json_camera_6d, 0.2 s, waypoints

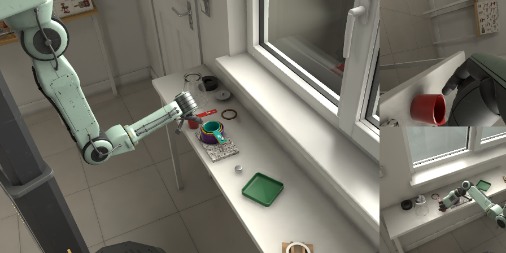R 10 -40 1654, 52 31 80, -69 -40 61, 41, tips 20 15 149, 19 97 150, 8 53 90, -13 48 80. Base. Camera 1064, -11 -77 -63
{"arm": {"position": [0.010, -0.040, 1.654], "rotation": [-0.506, 0.863, -0.011, -0.689, -0.397, 0.606], "gripper": 0.041, "thumb": [0.020, 0.015, 0.149], "index": [0.019, 0.097, 0.150], "middle": [0.008, 0.053, 0.090], "ring": [-0.013, 0.048, 0.080]}, "base": [0.000, 0.000, 0.000]}

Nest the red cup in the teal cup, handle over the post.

{"arm": {"position": [0.009, -0.038, 1.655], "rotation": [-0.501, 0.865, -0.015, -0.696, -0.392, 0.602], "gripper": 0.041, "thumb": [0.020, 0.015, 0.149], "index": [0.019, 0.098, 0.150], "middle": [0.008, 0.053, 0.090], "ring": [-0.014, 0.049, 0.079]}, "base": [0.000, 0.000, 0.000]}
